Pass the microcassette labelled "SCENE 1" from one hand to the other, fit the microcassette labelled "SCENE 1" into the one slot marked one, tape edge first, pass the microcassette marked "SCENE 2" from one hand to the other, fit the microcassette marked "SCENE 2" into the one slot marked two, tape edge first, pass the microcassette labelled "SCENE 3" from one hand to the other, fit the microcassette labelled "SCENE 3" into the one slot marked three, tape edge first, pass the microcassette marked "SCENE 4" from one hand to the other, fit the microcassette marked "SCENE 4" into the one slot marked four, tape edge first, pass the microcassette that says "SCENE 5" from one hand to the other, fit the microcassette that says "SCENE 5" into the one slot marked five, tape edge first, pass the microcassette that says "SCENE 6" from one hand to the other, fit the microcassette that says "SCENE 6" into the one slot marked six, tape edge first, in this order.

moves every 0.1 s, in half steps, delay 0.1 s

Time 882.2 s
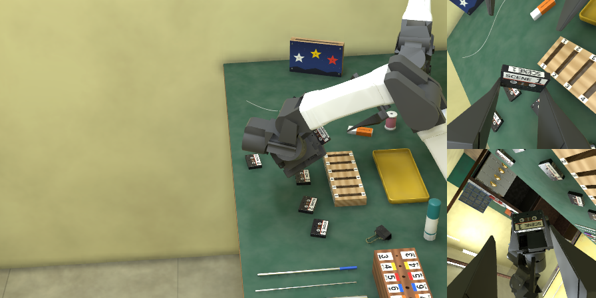C535 R558735604414543471551564443068 L544745600520558579549564441049

hold
hold
R480508489497498499500
R460514474494498497500
R452518468493496495500
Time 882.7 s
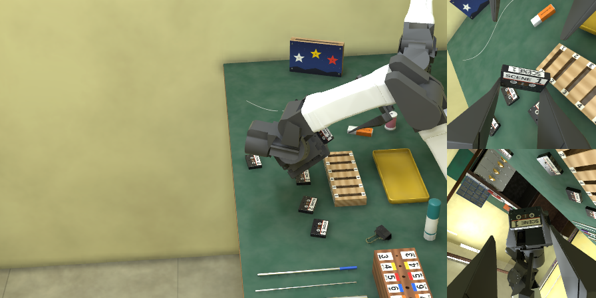C535 R556735602414542469551565444068 L545745600521557580551563442049

R452518468493496495500
R464512477
R475508484
hold
hold
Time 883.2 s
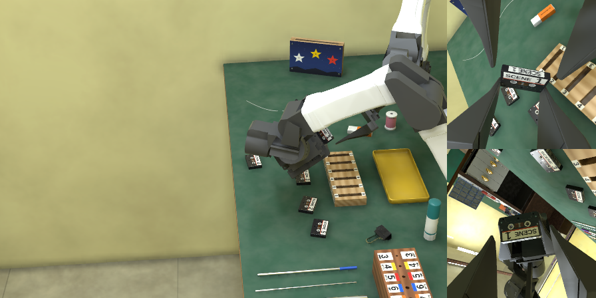C535 R549739598416543466554561442068 L545745600521557580551563442049

hold
R496500498500500500476
hold
hold
hold
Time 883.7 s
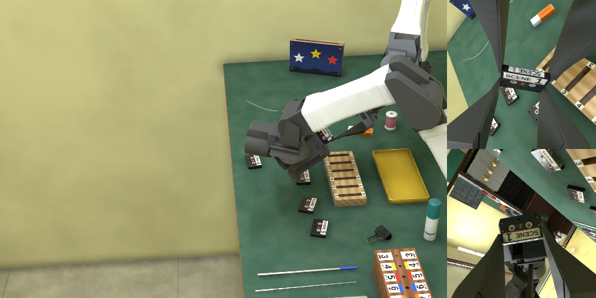C535 R548739598416543467554561442049 L545745600521557580551563441049

L500494500503498501500
R498502497499500498494
hold
hold
L500494500503498501519
hold
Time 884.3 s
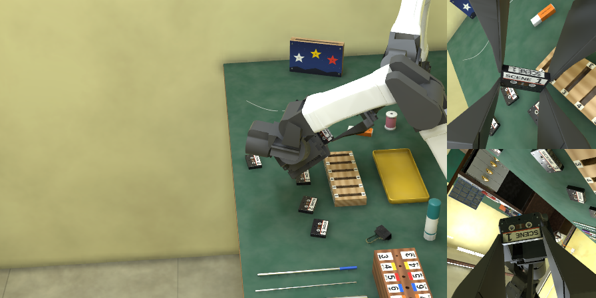C535 R548739598416543467554561442049 L545745600521557580551563442051

hold
L499494498
R498500497499498498500 L500492496500500500500
R503502505500492496500 L494490478494506506500
R508504514499484491500 L489486460485512513500
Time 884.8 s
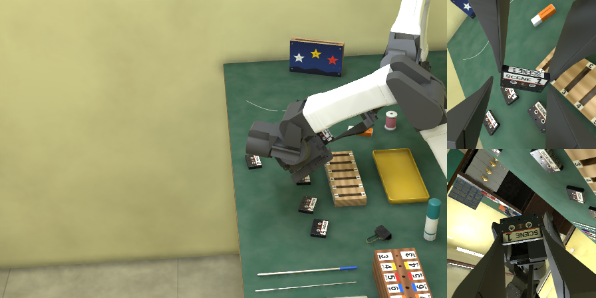C535 R548739598417544465556561443049 L545744599521557579550563441068

R514506524500476484500 L484490452477518520500
R519506529498468480500 L486502451472522523500
R520510528499466478500 L489516456469526522500
R523514528499464478500 L490524462470526524500
R525518527498464476500 L487526461468526525500
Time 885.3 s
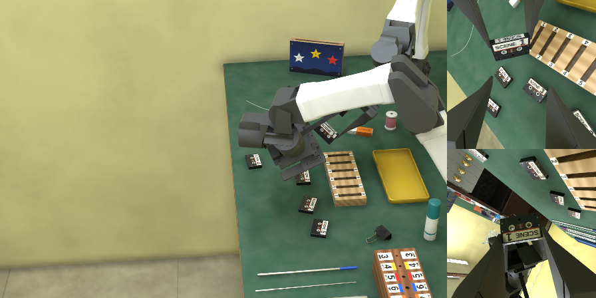C535 R552741602433553448574551457049 L542745590522575563529557423068

R526518529498464476500 L485526462469526527500
R525518527498464476500 L486526467470526529500
R524520526497464479500 L484526468470526529500
R523524524497464479500 L484528468469526527500
R523530524499464478500 L484528468469526527500
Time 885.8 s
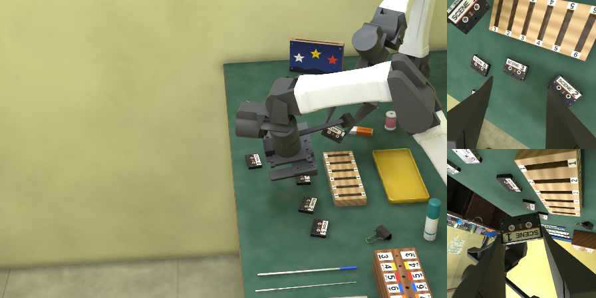C535 R557745608459561432590537478049 L539750582514590541503541409068

R522538522498464476500 L487532469469526527500
R518542520499466478500 L485532469469526527500
R512542514499474482500 L486532471469524527500
R507538508498480488500 L486534471470524529500
R506526506498488492500 L487534473470524529500
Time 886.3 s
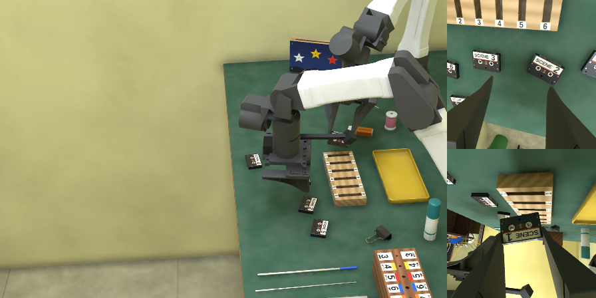C535 R560753611484564425597523499049 L536758575501598518479517404068

L488534475471524526500
R501506502 L489532481475520521500
L494528485481516515500
L497518490490510510500
hold
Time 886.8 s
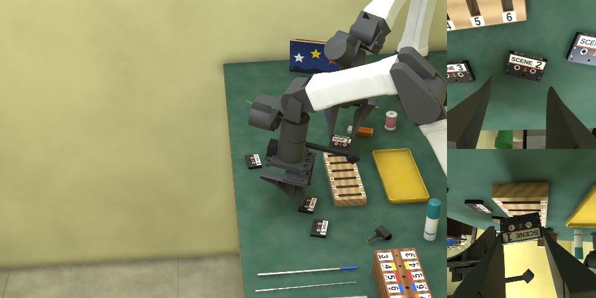C535 R560754611486563424598522501049 L534765571489599502466498406068

hold
hold
R497512499
R495520499503500501500
R496526500
R498524504
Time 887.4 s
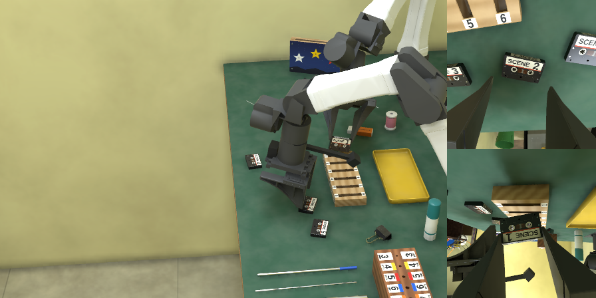C535 R560756611487564424598522501049 L534765571488599502466498406068

R502514503503500501500
R502504503505500501500
R502504503510500501500
R504506500515498498500
R503508498517498493500
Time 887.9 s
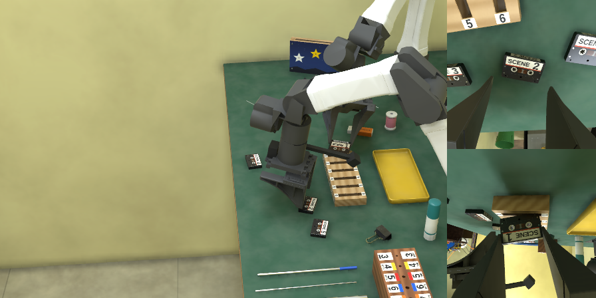C535 R560758611486567427597522502049 L534765571488599502466498406068

R501508497517500490500
R496510498516500484500
R494512497514500480500
R492516498511498475500
R492518498507498473500
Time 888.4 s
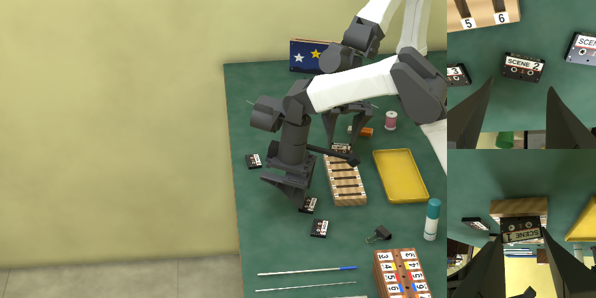C535 R560760610494575434599512505049 L534765571488599502466498406068

R490518499506500478500
R494518497502500487500
R494512497
R495508499501500497500
hold
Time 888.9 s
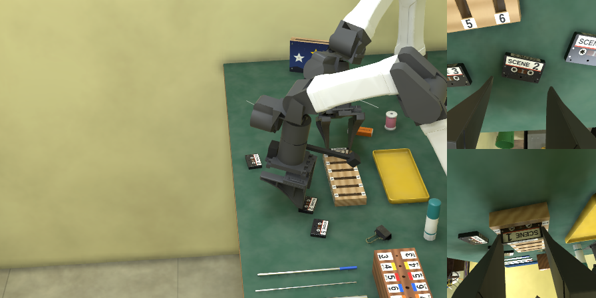C535 R559762610503577436600500505049 L534765571488599502466498406068

R498508501
R498508501502500499512 L501500502
L501516502498502501500
L503532501497502499500
L503534501
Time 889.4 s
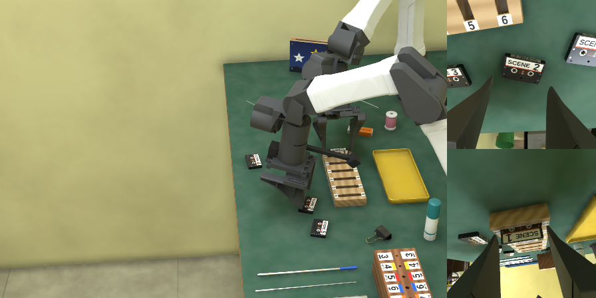C535 R559763610504577436600500505061 L534767571488599502465497406068

L500530500
hold
hold
hold
L503508498499500498476
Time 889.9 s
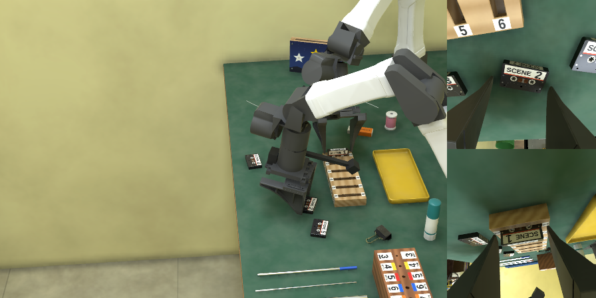C535 R559763610504577436600500505061 L534770571488599502465497406068

hold
L504508500499502498500
L503506501
hold
L502506499500500500494
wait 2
R497478499 L501486502505494493500
